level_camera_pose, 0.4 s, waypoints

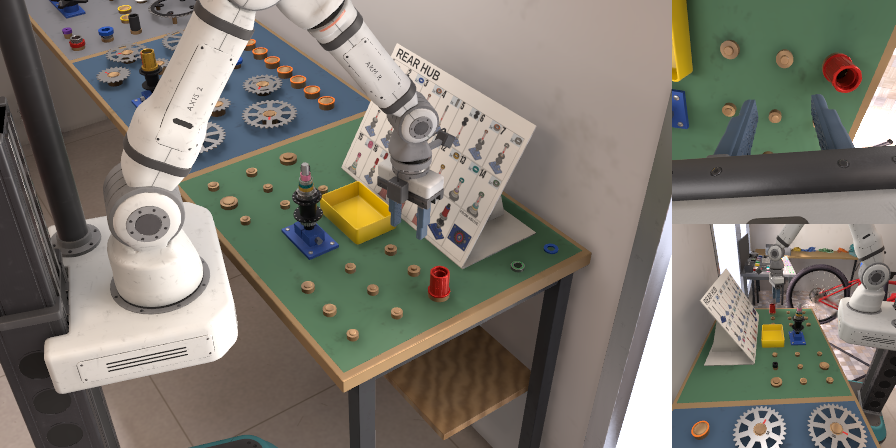R 103 898 1153, 0 100 0, 73 0 -68, 49. Camera 1023, -2 61 79, 100 3 0
R526724538500600500573500432049

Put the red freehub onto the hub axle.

R539734526500600500573500432049
